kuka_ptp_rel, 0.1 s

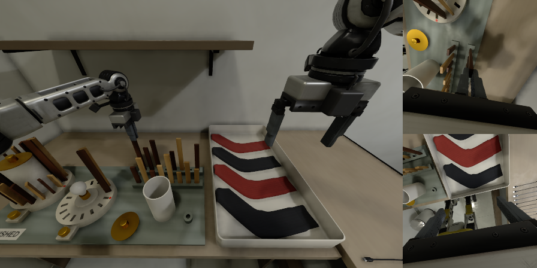R joints 130 51 -102 115 -60 98 -117, 353 -197 375, 0 0 -100, 0 -100 0, 110. L joints 90 40 -84 70 -92 96 -60, 548 276 232, 0 0 -100, 100 1 0, 7. Torso joints 436. Base. Camera 128 2 546, 82 2 -58, 2 -100 0

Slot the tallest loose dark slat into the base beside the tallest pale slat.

L: PTP_REL {A1 0.41, A2 -0.03, A3 0.13, A4 -0.05, A5 0.15, A6 0.47, A7 -0.01}
L: GRIP(0.0)
